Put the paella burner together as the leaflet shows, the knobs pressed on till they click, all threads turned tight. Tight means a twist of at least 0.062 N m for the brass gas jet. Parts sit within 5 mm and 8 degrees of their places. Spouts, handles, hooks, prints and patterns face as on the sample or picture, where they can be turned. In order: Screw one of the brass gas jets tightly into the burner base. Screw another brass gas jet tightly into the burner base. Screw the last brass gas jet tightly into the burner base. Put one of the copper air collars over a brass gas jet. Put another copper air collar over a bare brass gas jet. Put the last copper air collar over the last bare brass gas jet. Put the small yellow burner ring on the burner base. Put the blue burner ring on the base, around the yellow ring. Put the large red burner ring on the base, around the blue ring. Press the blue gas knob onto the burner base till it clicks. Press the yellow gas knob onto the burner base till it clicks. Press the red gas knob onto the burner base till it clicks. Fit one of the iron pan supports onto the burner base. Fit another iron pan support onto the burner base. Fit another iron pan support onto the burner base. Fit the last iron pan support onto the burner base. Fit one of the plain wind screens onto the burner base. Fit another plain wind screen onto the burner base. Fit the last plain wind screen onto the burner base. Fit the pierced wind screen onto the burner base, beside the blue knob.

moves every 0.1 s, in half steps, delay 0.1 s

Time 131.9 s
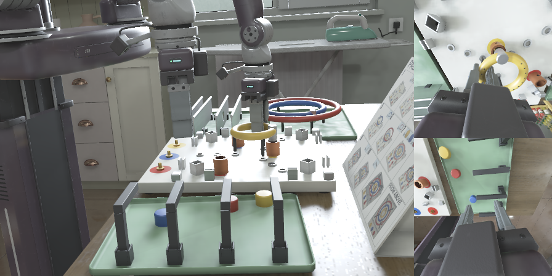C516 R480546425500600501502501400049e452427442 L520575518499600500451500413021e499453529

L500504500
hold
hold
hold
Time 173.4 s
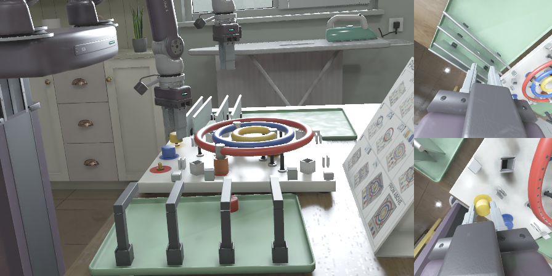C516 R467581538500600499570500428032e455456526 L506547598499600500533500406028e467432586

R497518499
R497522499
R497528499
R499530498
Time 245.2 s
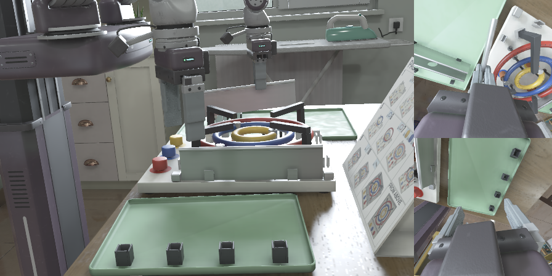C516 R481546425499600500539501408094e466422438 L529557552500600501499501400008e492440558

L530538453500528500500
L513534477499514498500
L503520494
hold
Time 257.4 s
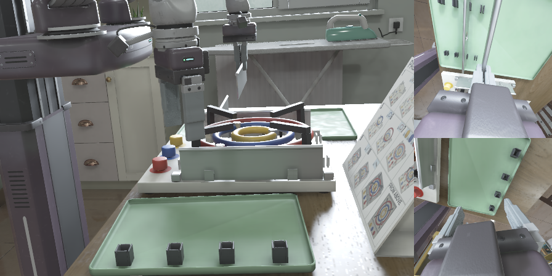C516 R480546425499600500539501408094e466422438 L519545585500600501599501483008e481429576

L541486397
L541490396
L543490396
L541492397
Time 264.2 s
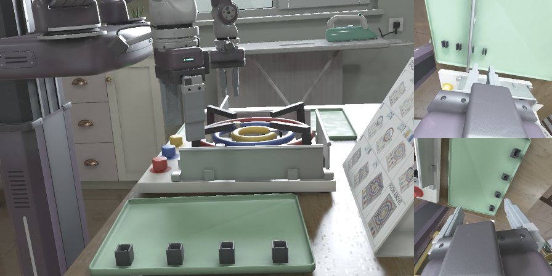C516 R480546425499600501539501408094e466422438 L503564582500600499599500484023e488438581

Re502500499 L470522542501500502500e488522533
L482518523e487520518
L494506510e494510505
Le498502501
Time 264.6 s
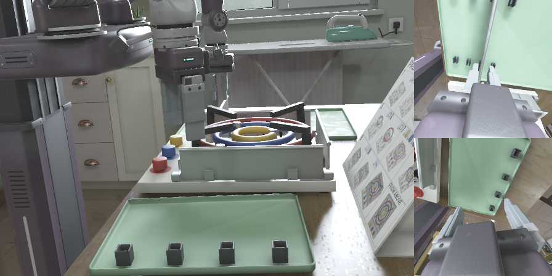C516 R481546425499600500539501408094e466422438 L498568590499600500599501483023e486442586

hold
hold
hold
hold
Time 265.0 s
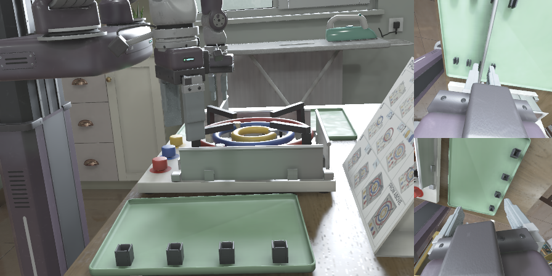C516 R481546425499600500539501408094e466422438 L498568590499600500599501483023e486442586

L497500499
hold
hold
hold
L500502513
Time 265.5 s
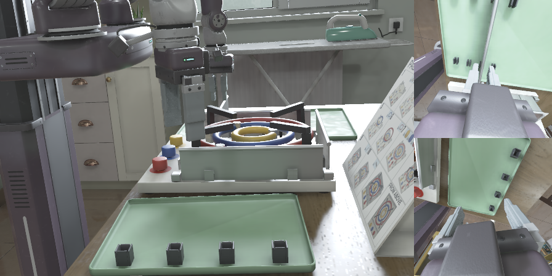C516 R481546425499600500539501408094e466422438 L498568590499600500599501483023e486442586

L503508528
L507512544
L510516554
L507524548
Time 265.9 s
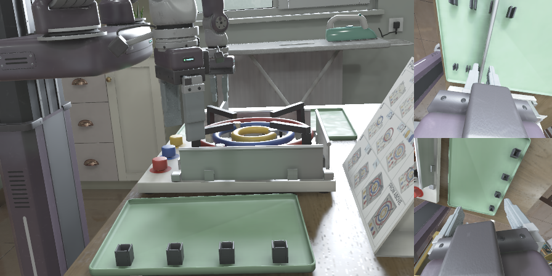C516 R481546425499600500539501408094e466422438 L500571598499600499599501483023e487445592

L505530536
L503530519
L499526507
L498514501
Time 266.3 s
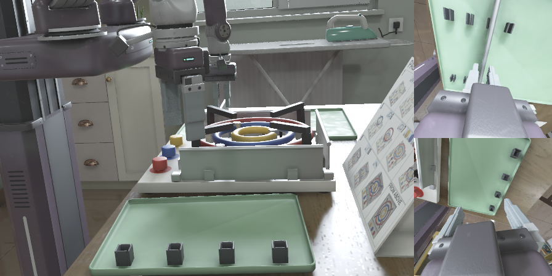C516 R481546425499600500539501408094e466422438 L501578603499600499599501483023e489452597

hold
hold
hold
hold
L498500501500500500477
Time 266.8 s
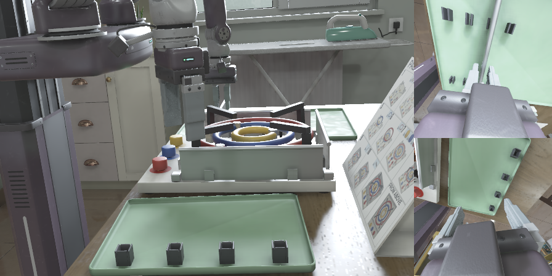C516 R480546425499600500539501408094e466422438 L500578603499600500599501483023e489452597

hold
hold
hold
hold
hold
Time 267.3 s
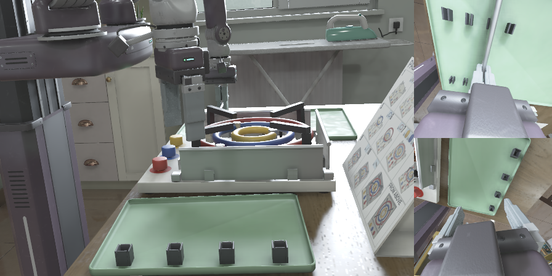C516 R481546425499600500539501408094e466422438 L500578603499600500599501483008e489452597

L498482501
L498460501
L497432499
L496410497
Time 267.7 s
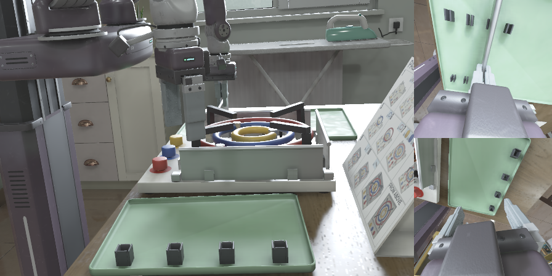C516 R481546425499600500539501408094e466422438 L500573603499600500599501483008e486445595

L498398492
L497396481
L493406456
L490424429500500500500
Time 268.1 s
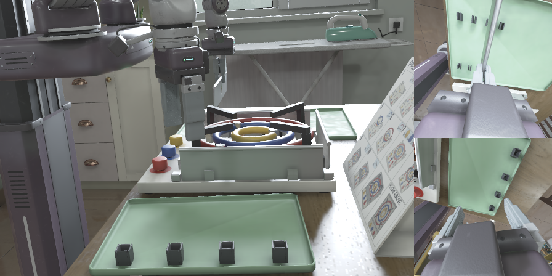C516 R480546425499600500539501408094e466422438 L500551600500600500599500483008e475427586

L486452408
L482474396497500499500
L480488391e487480444
Re503498496 L477494390e501482445
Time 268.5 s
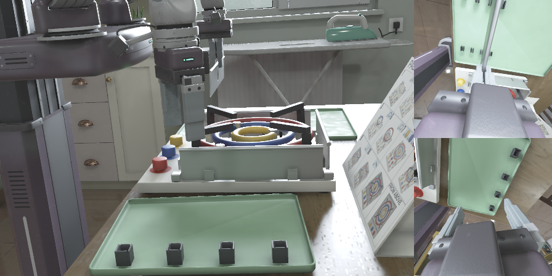C516 R480546425499600500539501408094e466422438 L497542580500600501599500484008e470420572

Re500500500 L472496390e505486444
L471496391
L468494390496498500500
L464494392
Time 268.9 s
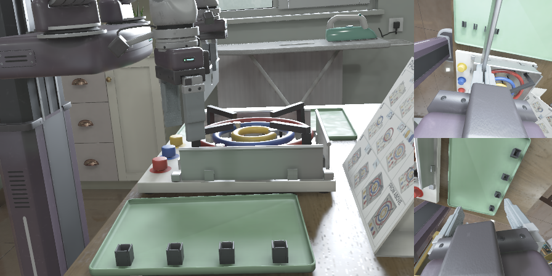C516 R481546425499600500539501408094e466422438 L492541557500600502599500484008e468418559

L460496392
L459496395
L456502394
L458512398496500502500
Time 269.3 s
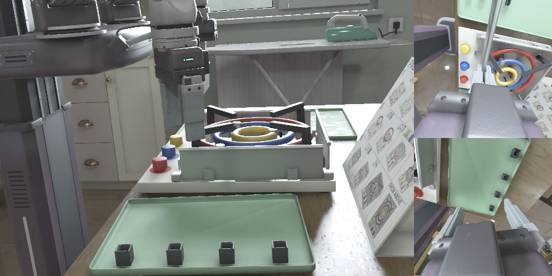C516 R480546425499600500539501408094e466422438 L484541534501600501599499484008e463418547

L460536410497500504500
L464560426
L475580452
L488586477
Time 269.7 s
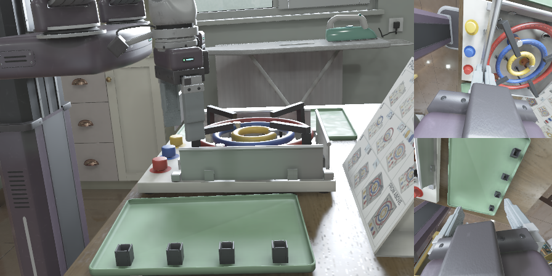C516 R480546425499600500539501408094e466422438 L477551516500600501599500484008e465429531

L495570494
L496546502
L497522504
hold
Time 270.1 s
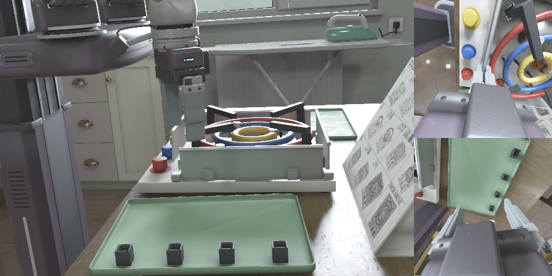C516 R481546425499600500539501408094e466422438 L476564514500600501599501484008e469438524

hold
hold
Le496502505
L499500503499498498500
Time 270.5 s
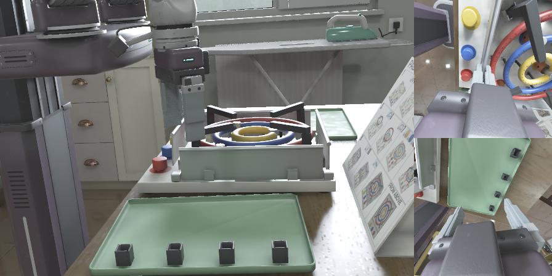C516 R480546425499600500539501408094e466422438 L476565514500600500599500484008e469438525

L499500503498498496500
L499498503500500496500
L501498502500500496500
L502498504500500496500
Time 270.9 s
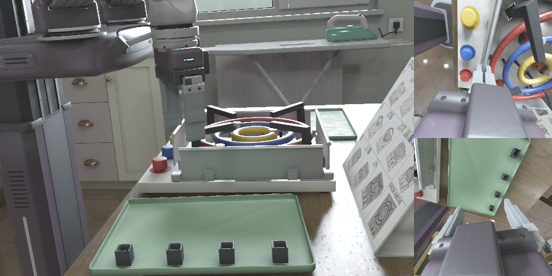C516 R480546425499600501539501408094e466422439 L476565514502600500599498485008e466439528

L500500504500500496500
hold
L499506503499500498500
L499516503
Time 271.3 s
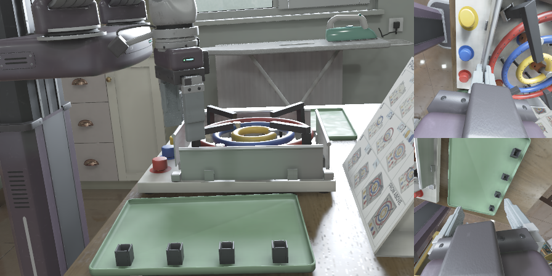C516 R480546425499600501539501408094e466422439 L477566515505600500599495485008e464441530

L499522503
L499522503
Re502500499 L498518501e495522507
L498514501
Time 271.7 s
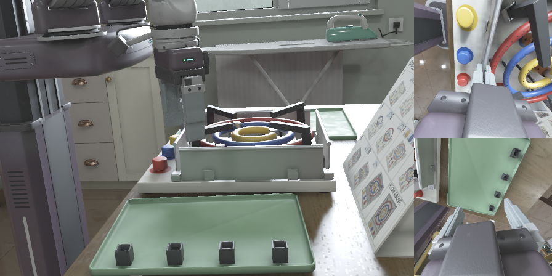C516 R481546425499600501539501408094e466422439 L477571515505600500599495485008e464446530

hold
L499500503
hold
hold
L499500503500498500510
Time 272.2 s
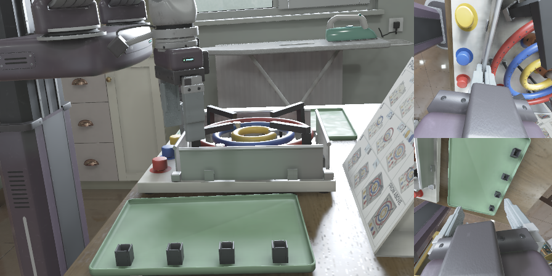C516 R480546425499600501539501408094e466422438 L477572515505600500599495485008e463447530

L499500503499498498509
hold
hold
L498490501
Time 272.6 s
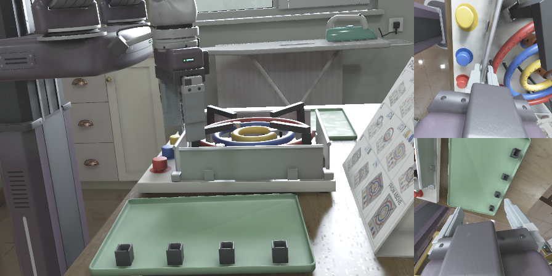C516 R480546425499600501539501408094e466422439 L477572515505600500599495486017e463447531

L498476501
L499456503501502502500
L501434506
L507430523500506504540e496440531
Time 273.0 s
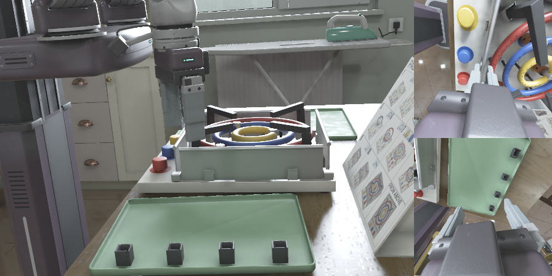C516 R480546425499600501539501408094e466422438 L477565515505600500599495485017e462439533

Re504498495 L516446548500516509540e513450538
Re500500500 L527466569502524508540e526466541
L535482585502530504540
L538486595503534501535
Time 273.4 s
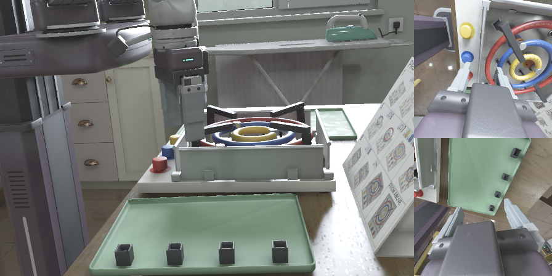C516 R480546425499600501539501408094e466422438 L481554526500600499596500472074e466430543

Re498500501 L537486598502534499500e531482551
L538486600502534499500
L536486601504534498500
L536486603504534498500
